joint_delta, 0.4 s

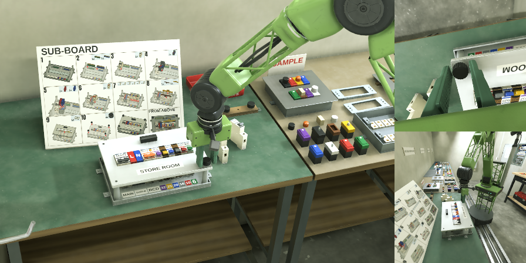R joints -8 33 109 0 38 -138, 787 107 78, 0 0 -100, 56 83 0, 31. Torso joints 566. Base. Camera 176 1213 1165, 40 -68 -61, -84 -54 5

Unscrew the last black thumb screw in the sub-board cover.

R500500501501499868500 B500500500
